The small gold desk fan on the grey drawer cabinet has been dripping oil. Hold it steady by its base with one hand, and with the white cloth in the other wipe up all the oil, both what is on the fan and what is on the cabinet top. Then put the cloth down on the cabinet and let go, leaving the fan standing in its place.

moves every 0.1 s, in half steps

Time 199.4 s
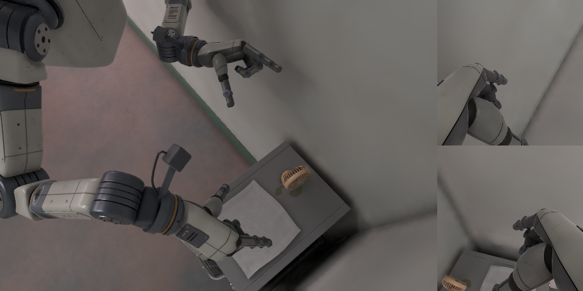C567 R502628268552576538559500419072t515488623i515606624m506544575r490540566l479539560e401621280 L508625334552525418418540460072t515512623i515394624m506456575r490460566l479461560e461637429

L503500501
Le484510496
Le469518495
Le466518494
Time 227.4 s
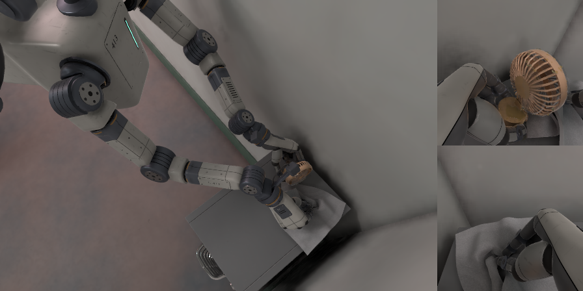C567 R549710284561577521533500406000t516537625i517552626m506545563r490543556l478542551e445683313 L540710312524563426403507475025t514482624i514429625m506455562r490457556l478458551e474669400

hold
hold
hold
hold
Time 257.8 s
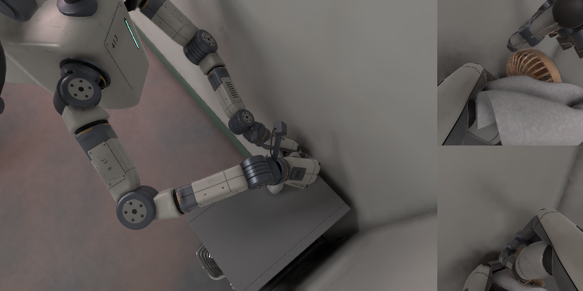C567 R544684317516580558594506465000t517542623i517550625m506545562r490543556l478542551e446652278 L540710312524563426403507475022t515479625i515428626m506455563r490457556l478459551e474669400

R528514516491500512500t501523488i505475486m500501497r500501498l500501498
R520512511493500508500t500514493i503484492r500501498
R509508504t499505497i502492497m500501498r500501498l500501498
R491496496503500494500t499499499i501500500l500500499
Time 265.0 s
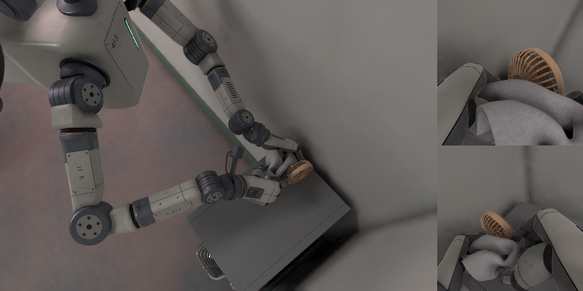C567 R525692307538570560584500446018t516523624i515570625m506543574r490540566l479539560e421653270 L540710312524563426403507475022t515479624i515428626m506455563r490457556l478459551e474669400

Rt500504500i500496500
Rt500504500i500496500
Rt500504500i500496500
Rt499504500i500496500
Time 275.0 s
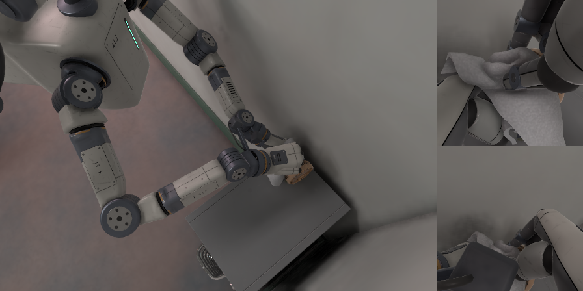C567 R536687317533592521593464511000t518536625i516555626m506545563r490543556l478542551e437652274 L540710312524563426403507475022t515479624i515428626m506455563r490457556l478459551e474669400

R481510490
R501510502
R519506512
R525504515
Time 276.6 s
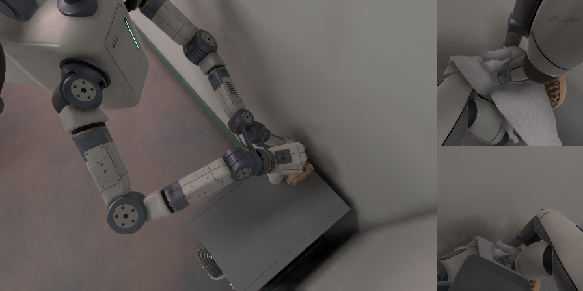C567 R539688318533592521593464511000t518536625i516555626m506545563r490543556l478542551e440654275 L540710311523563426403507475022t515479624i515428626m506455563r490457556l478459551e474669400

R471504482
R473500481505504501500
R477496481509508504500
R486490487515514505500
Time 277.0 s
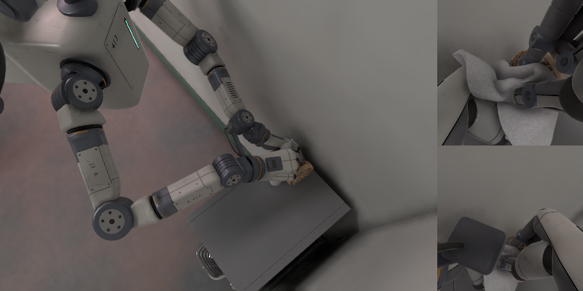C567 R533688314533591524594465505000t518536625i516555626m506545563r490543556l478542551e434652272 L540710311524563426403507475022t515479624i515428626m506455563r490457556l478459551e474669400

R496486493518520508500
R504486495520522511500
R511486498521522513500
R513486499522522515500
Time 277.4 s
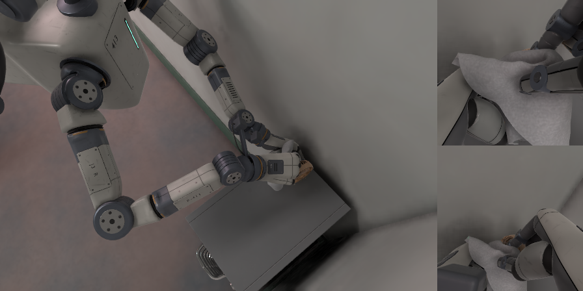C567 R534685314530589534595474484000t517536625i516555626m506545563r490543556l478542551e434653273 L540710312524563426403507475022t515479624i515428626m506455563r490457556l478459551e474669400

R513488499521522516500
R513490502520520514500
R515492503518520515500
R515494503517518513500
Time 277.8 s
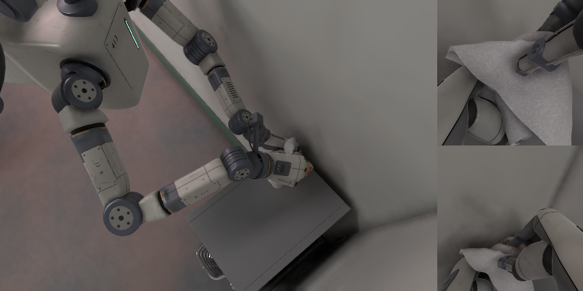C567 R537683314525587542594489467000t516536625i516555626m506545563r490543556l478542551e438654275 L540710312524563426403507475022t515479624i515428626m506455563r490457556l478459551e474669400

R514494504514516513500
R509496504511512510500
R506496503508508507500
hold
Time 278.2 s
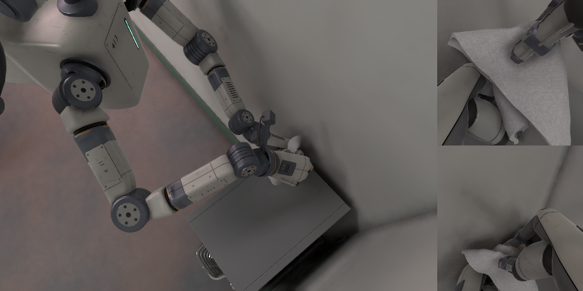C567 R539682315524585547591497459000t515536625i516554626m506545563r490543556l478542551e442655277 L540710312524563426403507475022t515479624i515428626m506455563r490457556l478459551e474669400

R503500501501502502500
hold
hold
hold
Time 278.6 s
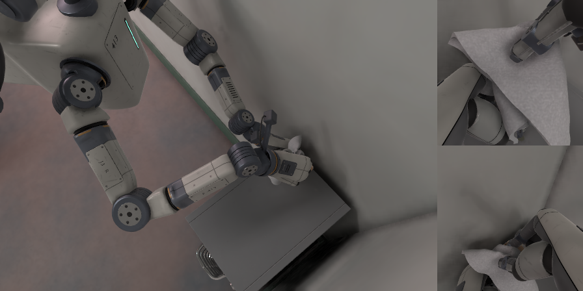C567 R539682315523585547591498458000t515536625i516554626m506545563r490543556l478542551e443655277 L540710312524563426403507475022t515479624i515428626m506455563r490457556l478459551e474669400

hold
R500502500
hold
R500504500
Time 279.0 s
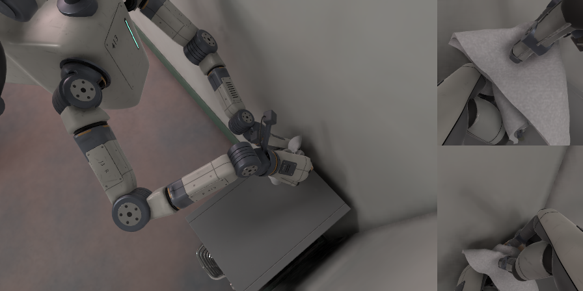C567 R539682315523585547591498458000t515536625i516554626m506545563r490543556l478542551e443655277 L540710312524563426403507475022t515479624i515428626m506455563r490457556l478459551e474669400

R503504501
R508504502
R511502503
R509502504
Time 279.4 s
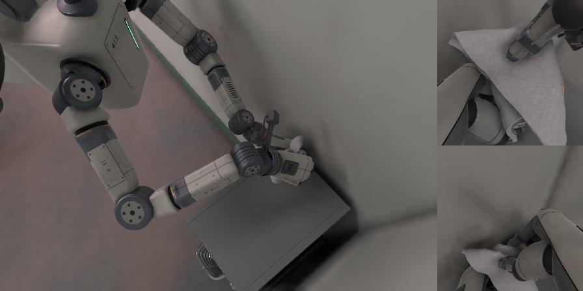C567 R541683316523585547591498458000t515536625i516554626m506545563r490543556l478542551e444655278 L540710312524563426403507475022t515479624i515428626m506455563r490457556l478459551e474669400

R504502500
R499502494
R491502489
R486502487
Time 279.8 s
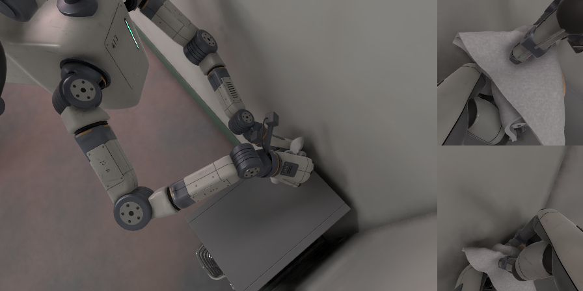C567 R540683314523585547591498458000t515536625i516554626m506545563r490543556l478542551e443655278 L540710311524563426403507475022t515479624i515428626m506455563r490457556l478459551e474669400

R487502486
R493502488
R501500490
R509500495
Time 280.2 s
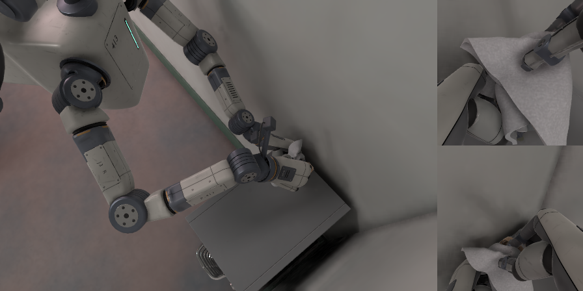C567 R539683312523585547591498458000t515536625i516554626m506545563r490543556l478542551e441654276 L540710311524563426403507475022t515479624i515428626m506455563r490457556l478459551e474669400

R514502496
R518502494
R517502493
R514502492
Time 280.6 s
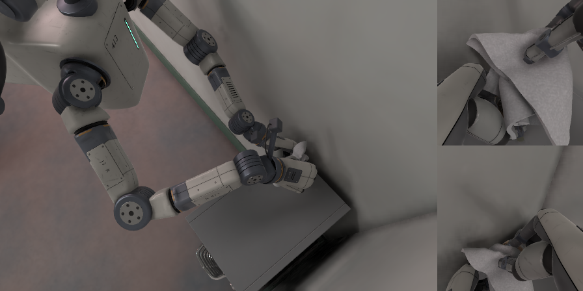C567 R542683311523585547591498458000t515536625i516554626m506545563r490543556l478542551e444655278 L540710311524563426403507475022t517479625i515428626m506455563r490457556l478459551e474669400

R511502487
R510502485
R507502484
R505502485
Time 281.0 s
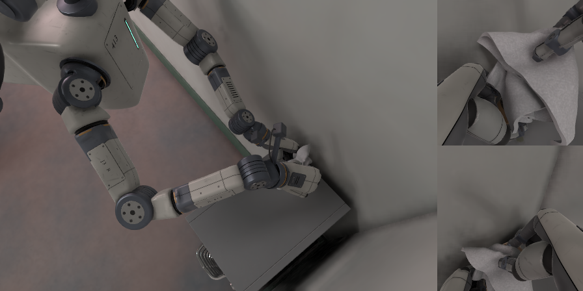C567 R544683308523585547591498458000t515536625i516554626m506545563r490543556l478542551e445654278 L540710311524563426403507475022t518478624i514428625m506455563r490457556l478459551e474669400

R505502488
hold
hold
hold
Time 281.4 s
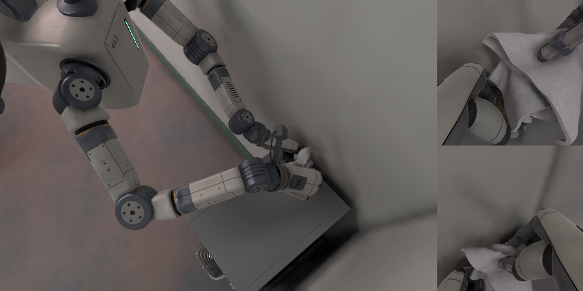C567 R544683307523585547591498458000t515536625i516554626m506545563r490543556l478542551e445654278 L540710311524563426403507475021t518478624i514428625m506455563r490457556l478459551e474669400

hold
hold
hold
R499502503
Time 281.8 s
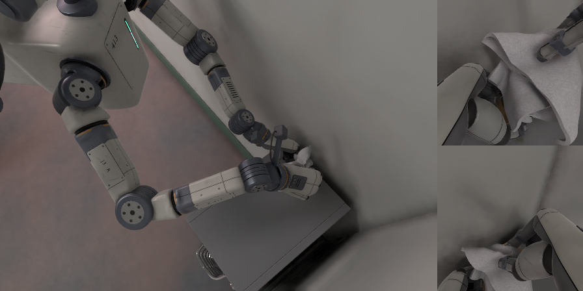C567 R544683307523585547591498458000t515536625i516554626m506545563r490543556l478542551e445654278 L540710311524563426403507475021t518478624i514428625m506455563r490457556l478459551e474669400

R494500510
R487496521
R479492528 L498506501
R471490531502500499500
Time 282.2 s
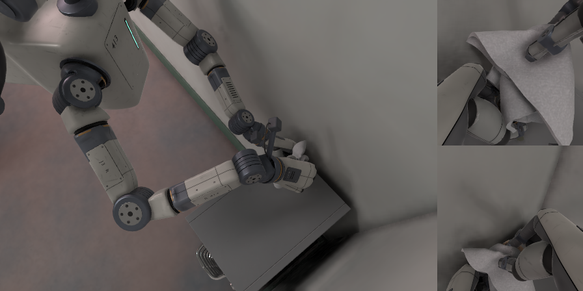C567 R541682311523585547591498458000t515536625i516554626m506545563r490543556l478542551e443654277 L540710311524563426403507475021t518478624i515428625m506455563r490457556l478459551e474669400

R466486517503500498500 L500504500
R462486502505500497500
R458486487508500498500 L500504500
R457488479510498497500
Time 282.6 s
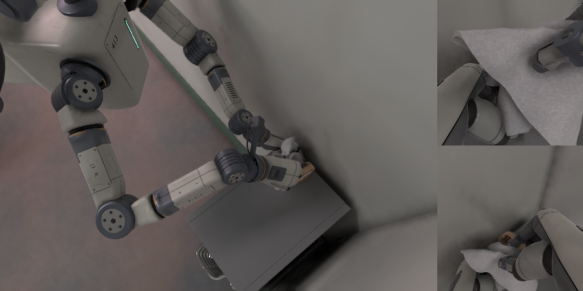C567 R532679312526582551591498458000t515536625i516554626m506545563r490543556l478542551e436653273 L540710311524563426403507475021t517478624i515428625m506455563r490457556l478459551e474669400

R461492472510498497500
R463496468510498497500
R465500465511496498500
R467502464511496498500
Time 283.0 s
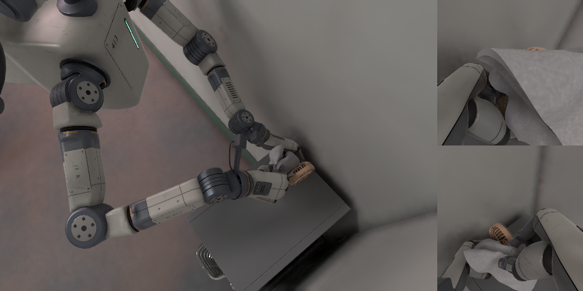C567 R525678306526578556591498459000t515536625i516554626m506545563r490543556l478542551e424647268 L540710311524563426403507475021t517478624i515428625m506455563r490457556l478459551e474669400

R473502465508496498500 L500502500
R476502470506496499500
R482502478506498499500
R488502484504498500500
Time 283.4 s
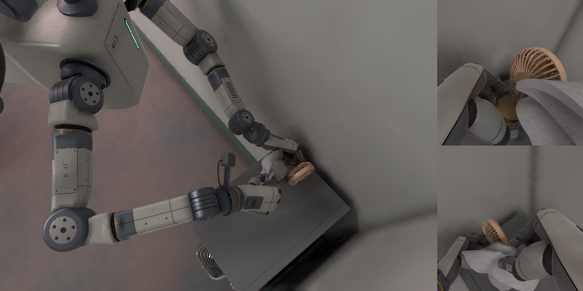C567 R519678299526574562592499462000t515536625i516554626m506545563r490543556l478542551e417640266 L540710311524563426403507475021t517478624i515428625m506455563r490457556l478459551e474669400

R492500491
hold
hold
hold
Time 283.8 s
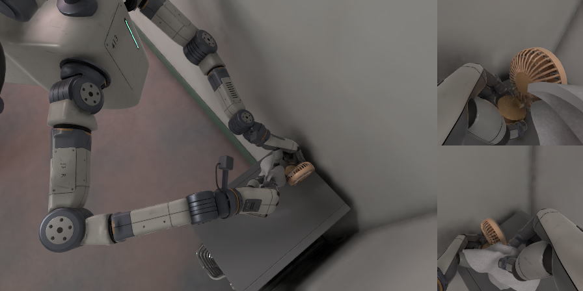C567 R518678298526574562593499462000t515536625i516554626m506545563r490543556l478542551e416639265 L540710311524563426403507475021t517478624i515428625m506455563r490457556l478459551e474669400

hold
hold
hold
hold
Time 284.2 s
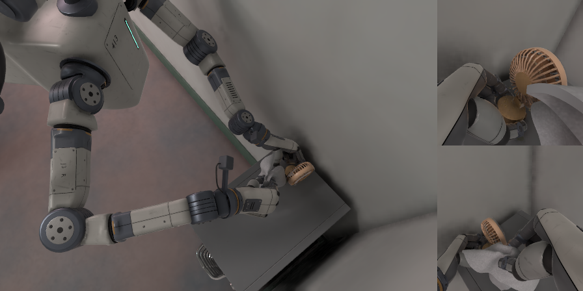C567 R518678298526574562593500462000t515536625i516554626m506545563r490543556l478542551e416639265 L540710311524563426403507475021t517478624i515428625m506455563r490457556l478459551e474669400

hold
hold
hold
hold
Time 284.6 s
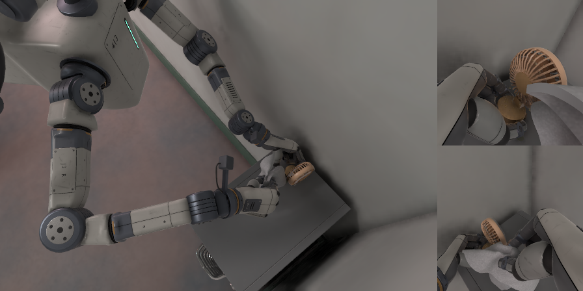C567 R518678298526574562593499462000t515536625i516554626m506545563r490543556l478542551e416639265 L540710311524563426403507475021t517478624i515428625m506455563r490457556l478459551e474669400

hold
hold
hold
hold
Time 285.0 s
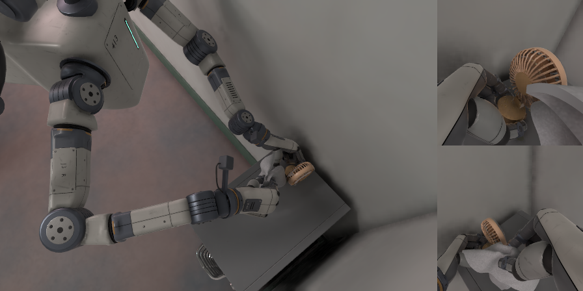C567 R518678298526574562593499462000t515536625i516554626m506545563r490543556l478542551e416639265 L540710311524563426403507475021t517478624i515428625m506455563r490457556l478459551e474669400

hold
hold
hold
R510504485503500501500
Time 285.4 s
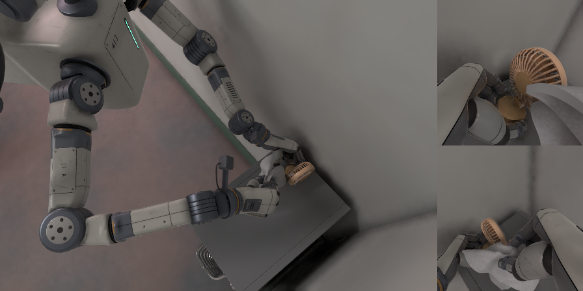C567 R518678298526574562593500462000t515536625i516554626m506545563r490543556l478542551e416639265 L540710311524563426403507475021t517478624i515428625m506455563r490457556l478459551e474669400

R521508472504498500500
R530510460503496498500 L500504500
R536512451503496498500 L500506500
R543510454504496500500
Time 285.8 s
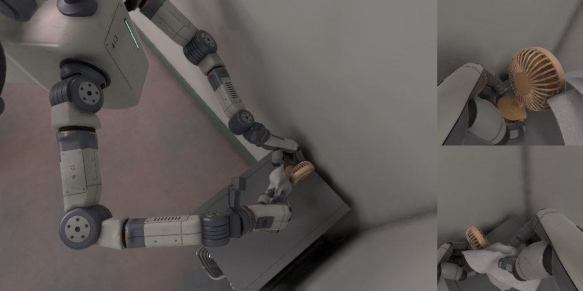C567 R525681289525572565594500465000t515536625i516554626m506545563r490543556l478542551e422646267 L540711311524563426403507475021t517478624i515428625m506455563r490457556l478459551e474669400

R548510463503496501500 L500506500
R546508471502496499500
R540508477
R532506484500498500500 L498506501
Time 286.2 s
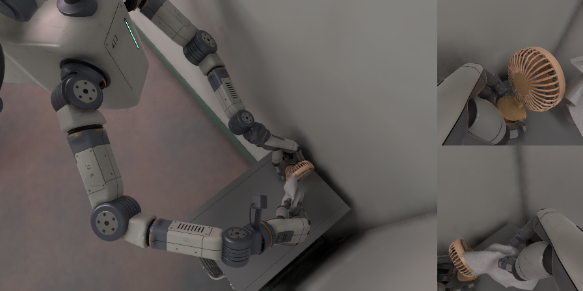C567 R535682283523570567595501467000t515536625i516554626m506545563r490543556l478542551e434652272 L540711311524563426403507475021t517478624i515428625m506455563r490457556l478459551e474669400

R523506489500498500500
R514504492
hold
hold
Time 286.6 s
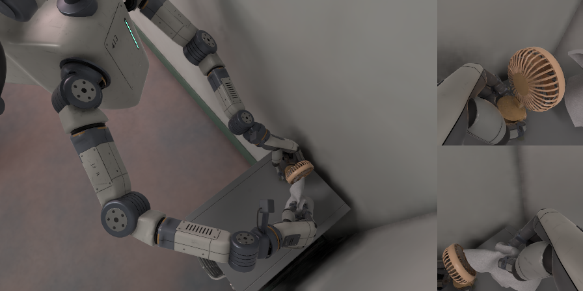C567 R537683282522570567595501468000t515536625i516554626m506545563r490543556l478542551e439653274 L540711311524563426403507475021t517478624i515429625m506455563r490457556l478459551e474669400

hold
hold
R500500500
hold
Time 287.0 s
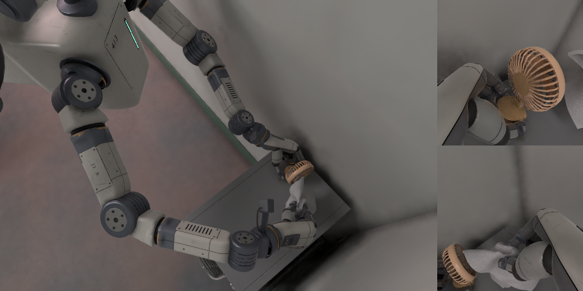C567 R537683282522571567595501468000t515536625i516554626m506545563r490543556l478542551e438653274 L540711311524563426403507475021t517478624i515428625m506455563r490457556l478459551e474669400

hold
hold
hold
hold
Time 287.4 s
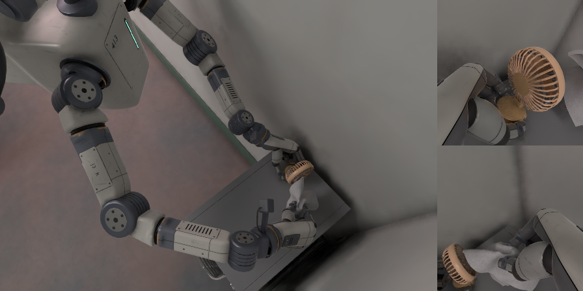C567 R537683282522571567595501468000t515536625i516554626m506545563r490543556l478542551e438653274 L540711311524563426403507475021t517478624i515429625m506455563r490457556l478459551e474669400

hold
hold
hold
hold
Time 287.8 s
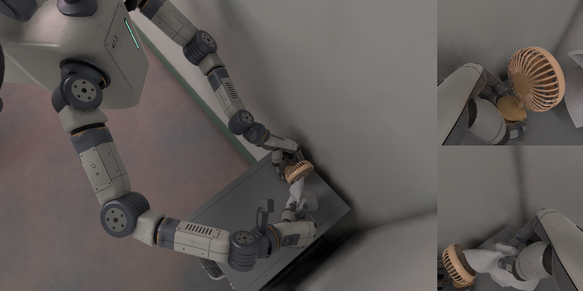C567 R537683282522571567595501468000t515536625i516554626m506545563r490543556l478542551e438653274 L540711311524563426403507475021t517478624i515428625m506455563r490457556l478459551e474669400

hold
hold
hold
hold
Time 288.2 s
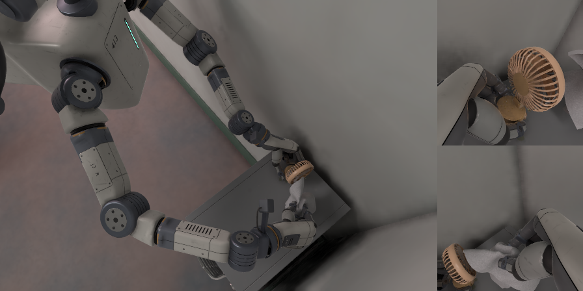C567 R537683282522571567595501468000t515536625i516554626m506545563r490543556l478542551e438653274 L540711311524563426403507475021t517478624i515429625m506455563r490457556l478459551e474669400

hold
hold
hold
hold
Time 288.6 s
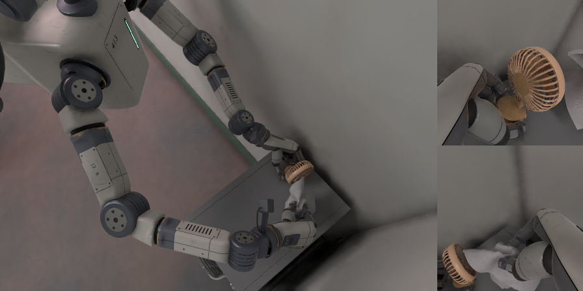C567 R537683282522571567595501468000t515536625i516554626m506545563r490543556l478542551e438653274 L540711311524563426403507475021t517478624i515429625m506455563r490457556l478459551e474669400

hold
hold
hold
hold
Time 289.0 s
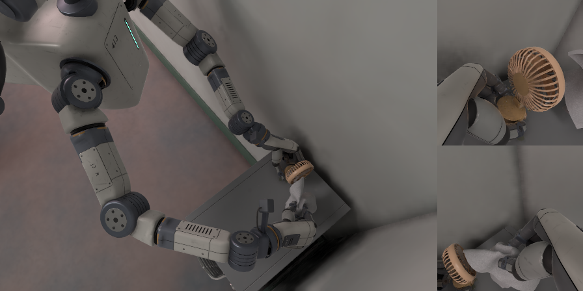C567 R537683282522571567595501468000t515536625i516554626m506545563r490543556l478542551e438653274 L540711311524563426403507475021t517478624i515428625m506455563r490457556l478459551e474669400

Lt502466488
hold
hold
hold
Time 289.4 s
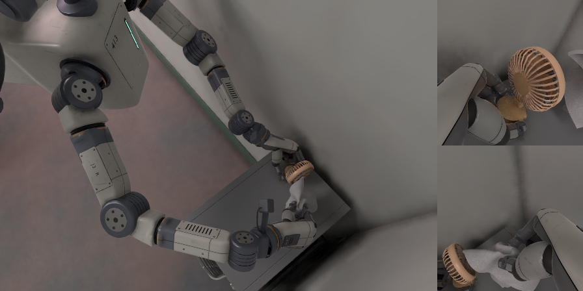C567 R537683282522571567595501468000t515536625i516554626m506545563r490543556l478542551e438653274 L540711311524563426403507475021t517478624i515428625m506455563r490457556l478459551e474669400

hold
hold
hold
hold
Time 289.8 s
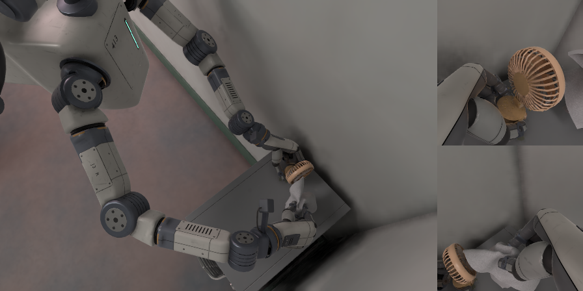C567 R537683282522571567595501468000t515536625i516554626m506545563r490543556l478542551e438653274 L540711311524563426403507475021t517478624i515428625m506455563r490457556l478459551e474669400

hold
hold
hold
hold
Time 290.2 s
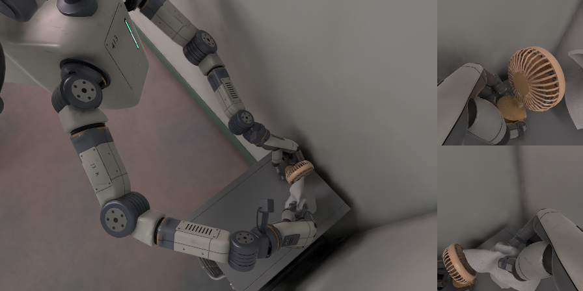C567 R537683282522571567595501468000t515536625i516554626m506545563r490543556l478542551e438653274 L540711311524563426403507475021t517478624i515428625m506455563r490457556l478459551e474669400

hold
hold
hold
hold
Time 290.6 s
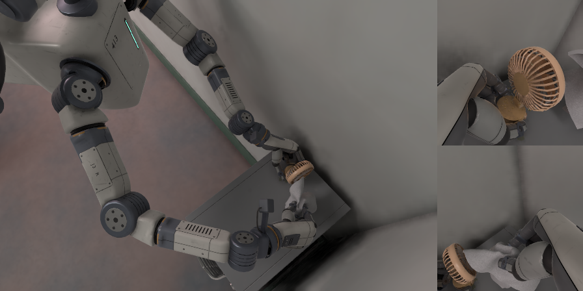C567 R537683282522571567595501468000t515536625i516554626m506545563r490543556l478542551e438653274 L540711311524563426403507475021t517478624i515428625m506455563r490457556l478459551e474669400

hold
hold
R502506508
R506514518
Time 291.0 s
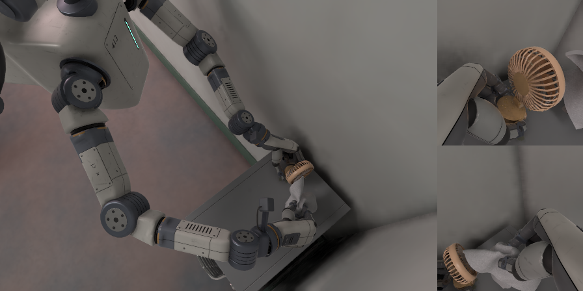C567 R537683283522571567595500468000t515536625i516554626m506545563r490543556l478542551e438653274 L540711311524563426403507475021t517478624i515428625m506455563r490457556l478459551e474669400

R510522524500502500500
R512524528499504498500
R511524531
R512524532500502500500e503506505
